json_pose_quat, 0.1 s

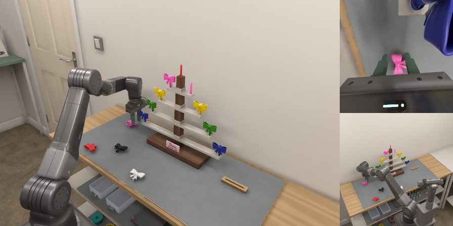R 685 214 50, -1 0 -100, -100 -7 1, 39. Base. Camera -160 -703 773, 69 55 -48, 63 -78 2
{"arm": {"position": [0.685, 0.214, 0.050], "rotation": [0.004, 0.732, -0.681, -0.003], "gripper": 0.039}, "base": [0.000, 0.000, 0.000]}

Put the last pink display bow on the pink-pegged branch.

{"arm": {"position": [0.684, 0.214, 0.030]}}
